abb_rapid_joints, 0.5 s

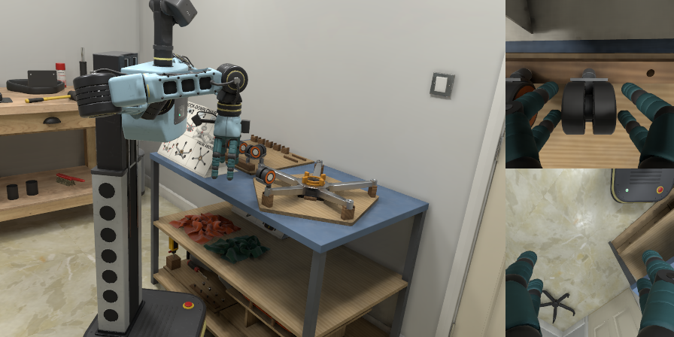R joints 56 104 -41 125 106 -98 -64, 323 -400 1060, 0 0 -100, 0 100 0, 112, tips 19 -66 131, 19 66 131, -19 66 131, -19 -66 131. L joints 71 116 -100 96 -85 63 111, 216 625 853, -1 1 -100, -68 73 2, 68, tips 18 42 131, 19 -42 131, -19 -42 131, -19 42 131. Torso joints 696. Base. Camera 439 -1437 1398, -4 95 -31, 99 7 7
T_ROB_R: MoveAbsJ [56.4,104.3,-41.4,125.5,105.8,-98.1,-64.3], vmax, fine, tool0;
T_ROB_R: g_MoveTo 111.7;
T_ROB_R: Set_thumb [18.6,-65.9,131.2];
T_ROB_R: Set_index [18.6,65.7,131.2];
T_ROB_R: Set_middle [-18.6,65.7,131.2];
T_ROB_R: Set_ring [-18.6,-65.7,131.2];
T_ROB_L: MoveAbsJ [70.6,116.3,-99.5,96.5,-84.8,62.7,111.1], vmax, fine, tool0;
T_ROB_L: g_MoveTo 68.4;
T_ROB_L: Set_thumb [18.3,42.5,131.0];
T_ROB_L: Set_index [18.6,-42.1,131.2];
T_ROB_L: Set_middle [-18.6,-41.7,131.2];
T_ROB_L: Set_ring [-18.6,42.1,131.0];
Set_torso [696.2];
Set_base [0.0,0.0,0.0];

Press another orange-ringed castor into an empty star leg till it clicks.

T_ROB_L: MoveAbsJ [70.6,116.3,-99.5,96.6,-84.8,62.7,111.2], vmax, fine, tool0;
T_ROB_L: g_MoveTo 38.9;
T_ROB_L: Set_thumb [18.3,25.5,131.1];
T_ROB_L: Set_index [18.6,-26.0,131.3];
T_ROB_L: Set_middle [-18.6,-25.6,131.3];
T_ROB_L: Set_ring [-18.6,26.0,131.1];
